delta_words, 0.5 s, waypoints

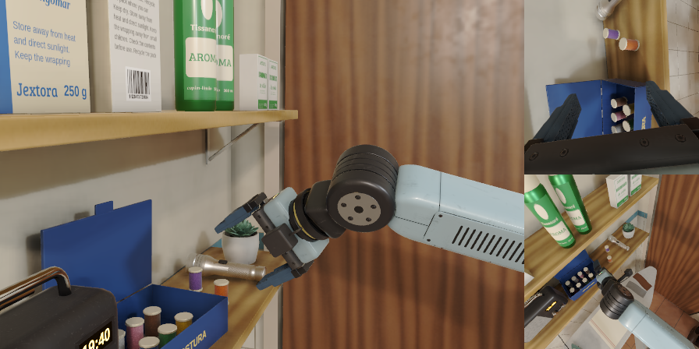R -23 214 702, -66 53 54, 59 80 -7, 94. Camera 1745, 0 14 99, 100 0 0

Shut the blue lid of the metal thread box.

R left 97 up 31 near 49 tipnear 9 ccw 8 tipleft 17
